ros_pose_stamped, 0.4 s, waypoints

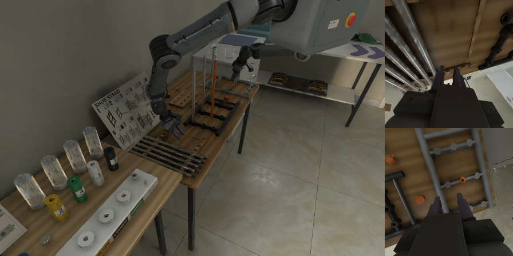R 596 -217 138, 36 -5 -93, 38 -90 19, 40. L 302 396 79, -25 -41 -88, 26 -90 35, 24. Base. Camera -514 846 862, 66 -42 -62, -54 -84 0
right_pose: {position: {x: 0.5964, y: -0.2166, z: 0.1377}, orientation: {x: 0.960, y: 0.212, z: 0.174, w: 0.063}}
right_gripper: {position: 0.0399}
left_pose: {position: {x: 0.3020, y: 0.3964, z: 0.0786}, orientation: {x: 0.963, y: 0.102, z: -0.150, w: 0.198}}
left_gripper: {position: 0.0236}
base: {forward: 0.0000, left: 0.0000, turn_left: 0.000}

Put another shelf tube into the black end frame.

right_pose: {position: {x: 0.5966, y: -0.2167, z: 0.1377}, orientation: {x: 0.960, y: 0.212, z: 0.174, w: 0.063}}
left_pose: {position: {x: 0.2770, y: 0.4226, z: 0.0618}, orientation: {x: 0.933, y: 0.254, z: -0.247, w: 0.068}}
base: {forward: 0.0000, left: 0.0001, turn_left: 0.000}
